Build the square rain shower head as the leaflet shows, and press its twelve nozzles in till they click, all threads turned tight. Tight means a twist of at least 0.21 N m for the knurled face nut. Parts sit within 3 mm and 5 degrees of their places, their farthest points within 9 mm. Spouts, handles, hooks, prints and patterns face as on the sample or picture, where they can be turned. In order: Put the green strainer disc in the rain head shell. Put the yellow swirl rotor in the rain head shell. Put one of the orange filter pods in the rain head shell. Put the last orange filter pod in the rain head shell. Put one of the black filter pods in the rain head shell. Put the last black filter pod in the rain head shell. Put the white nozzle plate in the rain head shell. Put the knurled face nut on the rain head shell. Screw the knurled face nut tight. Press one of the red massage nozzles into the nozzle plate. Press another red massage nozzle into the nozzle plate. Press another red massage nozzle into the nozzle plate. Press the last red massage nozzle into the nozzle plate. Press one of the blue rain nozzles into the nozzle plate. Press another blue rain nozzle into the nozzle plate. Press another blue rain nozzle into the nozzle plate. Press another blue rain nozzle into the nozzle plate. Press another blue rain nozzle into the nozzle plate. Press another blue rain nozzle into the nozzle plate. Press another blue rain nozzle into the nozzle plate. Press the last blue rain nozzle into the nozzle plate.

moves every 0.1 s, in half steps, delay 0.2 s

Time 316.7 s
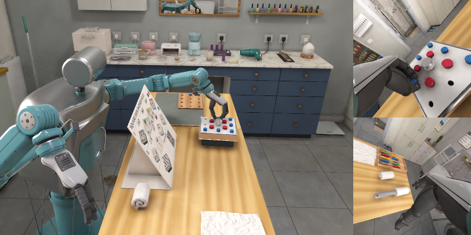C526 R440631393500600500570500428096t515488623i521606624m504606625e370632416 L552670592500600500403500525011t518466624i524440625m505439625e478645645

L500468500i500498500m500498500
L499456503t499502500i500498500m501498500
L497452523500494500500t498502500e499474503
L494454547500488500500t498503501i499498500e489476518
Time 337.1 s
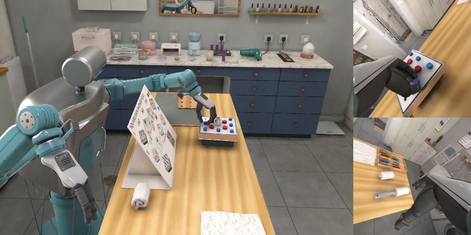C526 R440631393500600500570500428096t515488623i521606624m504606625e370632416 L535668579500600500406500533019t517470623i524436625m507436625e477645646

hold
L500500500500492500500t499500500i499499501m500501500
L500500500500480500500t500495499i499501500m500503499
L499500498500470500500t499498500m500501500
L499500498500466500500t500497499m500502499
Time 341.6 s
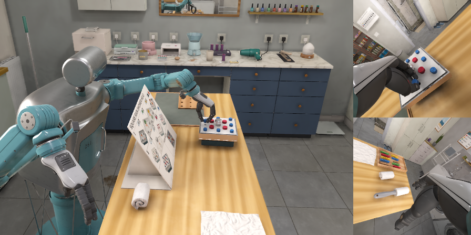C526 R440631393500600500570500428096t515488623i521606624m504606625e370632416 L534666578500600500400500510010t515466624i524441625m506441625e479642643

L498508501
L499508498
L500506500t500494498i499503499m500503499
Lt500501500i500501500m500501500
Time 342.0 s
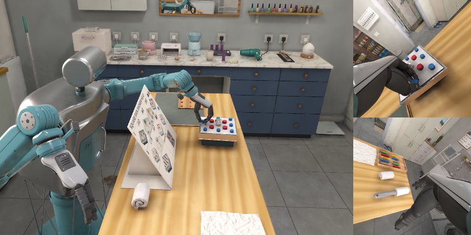C526 R440631393500600500570500428096t515488623i521606624m504606625e370632416 L532668579500600500400500510010t515466624i524441625m506441625e478643645

Li500499500m500499500
Lt500501500i500498500m500498500
Lt500501500i500497500m500497500
Lt500502500i500497500m500497500
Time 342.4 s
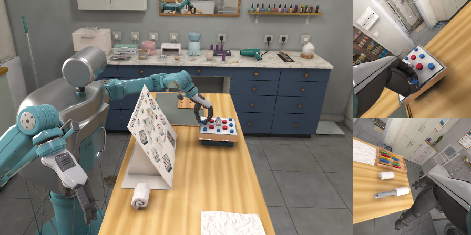C526 R440631393500600500570500428096t515488623i521606624m504606625e370632416 L532668579500600500400500510013t515468624i524440625m506440625e478643645

L500496500t500503500i500497500m500497500
L500490500i500497500m500497500
L499490498t500502500
hold
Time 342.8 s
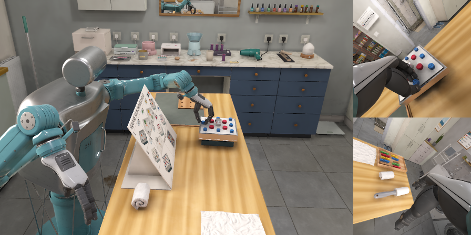C526 R440631393500600500570500428096t515488623i521606624m504606625e370632416 L532668579500600500400500510018t515470624i524437625m506436625e478643645

Lt500501500i500499500
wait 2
L500492500500504500500
L500484500500510500500
L501474502500518500500
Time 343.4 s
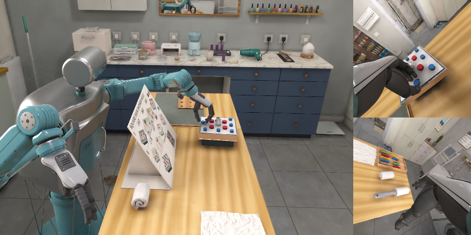C526 R440631393500600500570500428096t515488623i521606624m504606625e370632416 L532667579500600500401500510022t515472624i524434625m506435625e478643644

L501470502500524500500
L501484502500518500500
L500500500500510500500
L500506500
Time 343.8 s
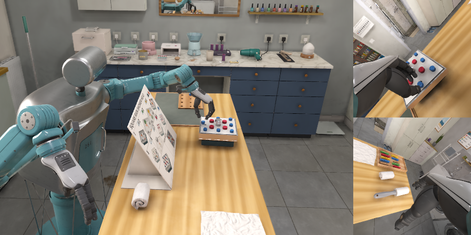C526 R440631393500600500570500428096t515488623i521606624m504606625e370632416 L532661579500600500403500523022t515472624i524434625m506435625e478641645

L500504500500502500500
hold
L500500500
hold
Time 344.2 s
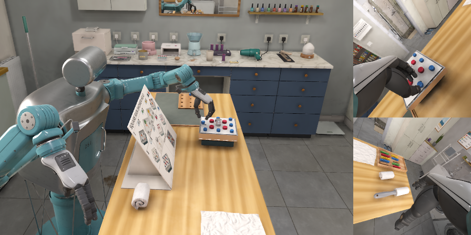C526 R440631393500600500570500428096t515488623i521606624m504606625e370632416 L532662579500600500404500527022t515472624i524434625m506435625e477642646

L500504500
L499510498
L499518498
L499522498
L500522500t500496500i500504500m500505500
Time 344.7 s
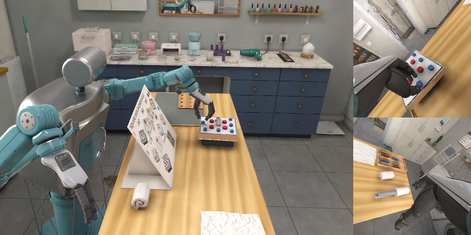C526 R440631393500600500570500428096t515488623i521606624m504606625e370632416 L532664579500600500404500527022t515472624i524434625m506435625e477642646

L500516500
L500510500t500496500i500504500m500505500
Lt500496500i500505500m500505500
Lm500505500
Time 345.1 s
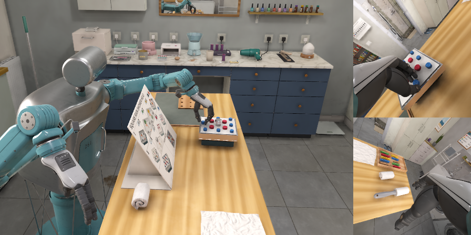C526 R440631393500600500570500428096t515488623i521606624m504606625e370632416 L532667579500600500404500526015t515469624i524438625m506439625e477644647

Lt500501500i500505500m501500500
Lt500498499i500501499m500501499
Lt501493498i499501499m500503498
L500498500t501489497i499502499m500505498
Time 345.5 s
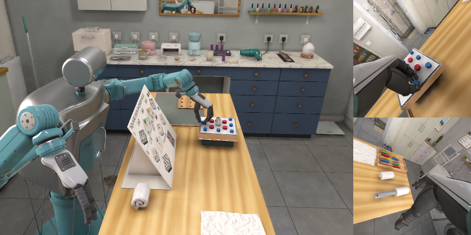C526 R440631393500600500570500428096t515488623i521606624m504606625e370632416 L532668579500600500404500527013t515469625i524441626m507441626e477644647

L500494500t501492498m500503498
L500482500500496500500
L500468500500490500500m499504499
L506462499500486500500
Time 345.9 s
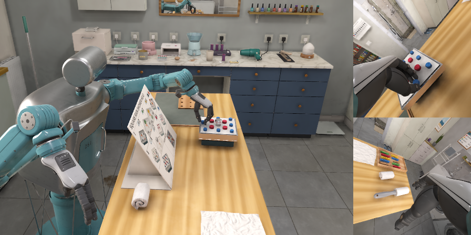C526 R440631393500600500570500428096t515488623i521606624m504606625e370632416 L532667579500600500404500526011t515467624i524440625m507441625e477644647

L516468496500484500500
L519486494500484500500
L511514496500486500500e504498491
L504528500502490499500
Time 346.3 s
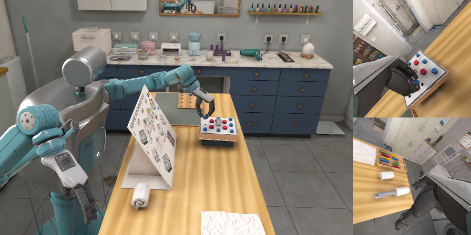C526 R440631393500600500570500428096t515488623i521606624m504606625e370632416 L534660578500600500401500516011t515467624i524441625m506442626e479641643

L499522503502494499500
L500512500500496500500t500493498
hold
Lt500492498i499504499
